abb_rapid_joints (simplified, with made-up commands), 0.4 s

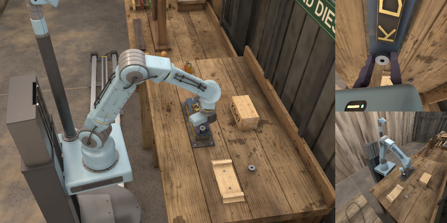R joints 31 23 24 105 -28 63 54, 517 -104 69, 0 0 -100, 96 28 0, 36. Torso joints 398. Base. Camera 82 -1012 1084, 21 70 -68, 96 -28 0
MoveAbsJ [31.2,23.0,24.1,105.1,-28.4,63.2,54.5], v10, fine, tool0;
g_MoveTo 36.2;
Set_torso [398.5];
Set_base [0.0,0.0,0.0];

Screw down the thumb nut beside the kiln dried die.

MoveAbsJ [40.5,23.7,37.5,107.4,-34.5,63.9,9.7], v150, fine, tool0;
Set_torso [397.7];
